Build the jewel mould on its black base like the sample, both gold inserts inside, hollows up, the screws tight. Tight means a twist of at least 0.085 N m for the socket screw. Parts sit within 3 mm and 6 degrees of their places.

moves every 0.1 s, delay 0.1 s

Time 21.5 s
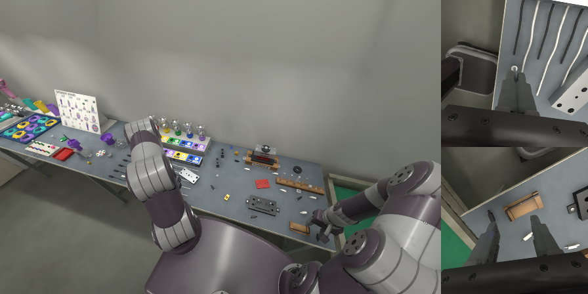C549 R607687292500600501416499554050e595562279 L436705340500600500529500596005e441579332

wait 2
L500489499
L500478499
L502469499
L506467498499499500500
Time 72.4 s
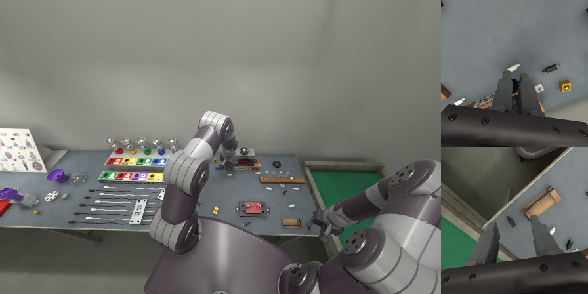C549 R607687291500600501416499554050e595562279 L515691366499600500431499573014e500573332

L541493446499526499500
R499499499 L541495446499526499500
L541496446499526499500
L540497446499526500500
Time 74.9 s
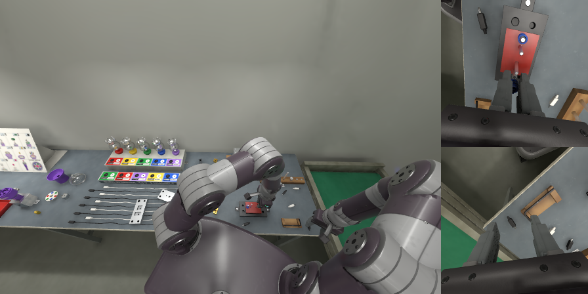C549 R606687292500600501416499554050e594562279 L550696320499600500503500600014e524575307

L497503500
L498504500
L499505500
L499505499
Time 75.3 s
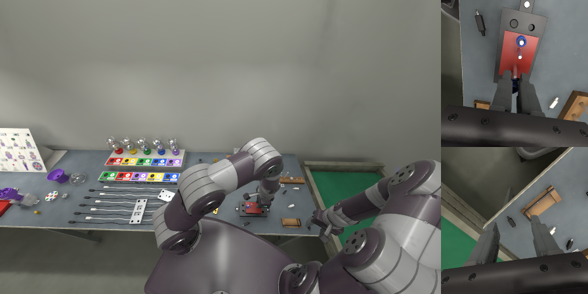C549 R606687292500600501416499554050e594562279 L550697321499600500503500600014e524576307

L499505499
L499505499
L499504500
L499504500
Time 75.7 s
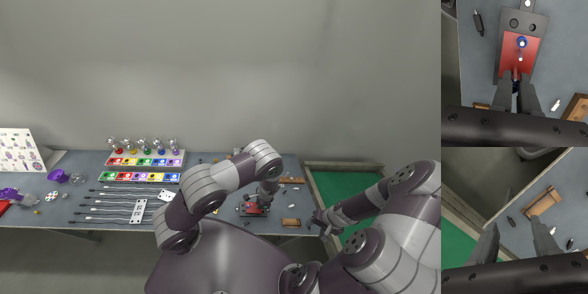C549 R606687292500600501416499554050e594562279 L550700320499600500503500600014e525579308

L499505500
L499505499
L499505499
L498504499
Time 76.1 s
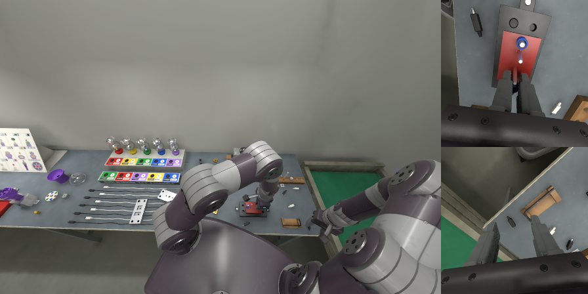C549 R606687292500600501416499554050e594562279 L550702320499600500503500600014e526581308

L498504500
L499505500
L499505500
L499504499
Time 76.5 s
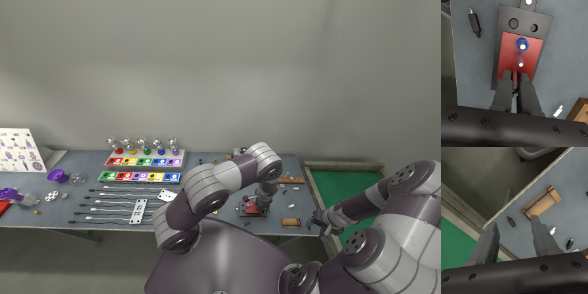C549 R606687292500600501416499554050e594562279 L550704321499600499503501600014e527582308

L499504499
L499505500
L499505500
L499499500
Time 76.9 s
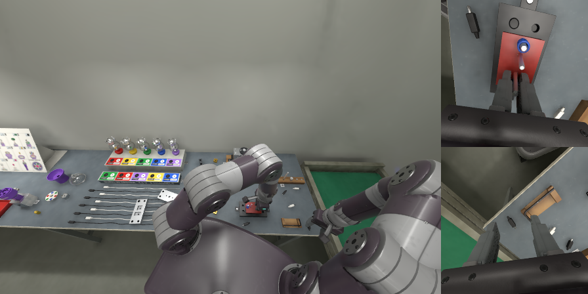C549 R606687292500600501416499554050e595562279 L550706321500600500503500600014e527584309

hold
hold
hold
hold
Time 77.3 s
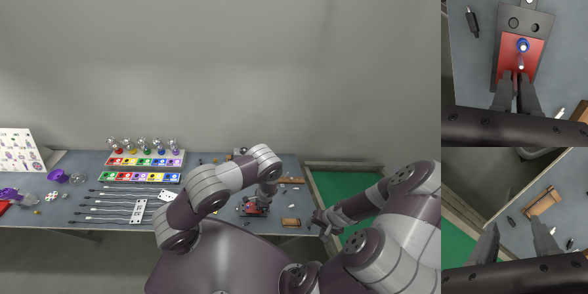C549 R606687292499600501416499554050e594561279 L550706320499600500503500600014e527584308

hold
L499500499
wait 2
L499500500500501500540
L499500500500501500540
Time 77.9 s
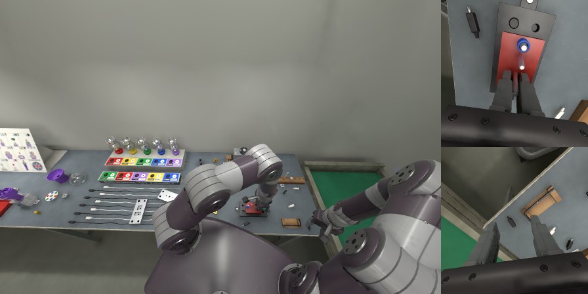C549 R606687292500600501416499554050e594562279 L550706320500600500503500600014e527584308

L499500500500500500540
L499499499500500500530
hold
hold
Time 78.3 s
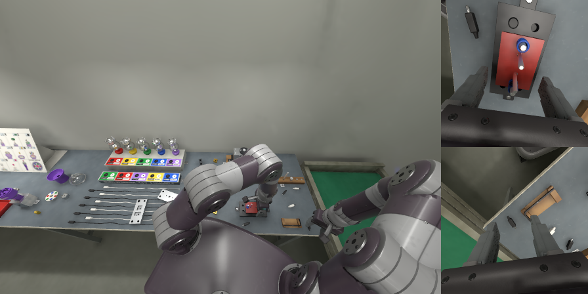C549 R606687292500600501416499554050e594562279 L550706320499600500504500600084e527584308

L498498500
L498491500
L499481499
L500470499
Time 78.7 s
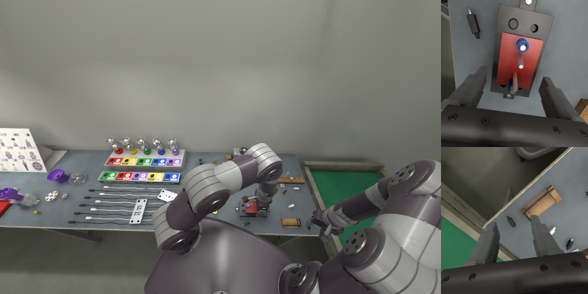C549 R606687291499600501416499554050e594562279 L549704320499600500504500600084e527583308

L498465499
L497468501500499500500
L493475504
L481483511500498500500
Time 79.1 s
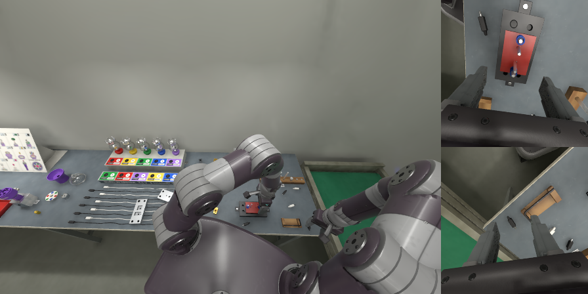C549 R606687292499600501416499554050e594562279 L549691321500600500503500600084e522572306

L468489518500496500500
L456494526500495501500
L448498530500495501500
L445501532500494500500
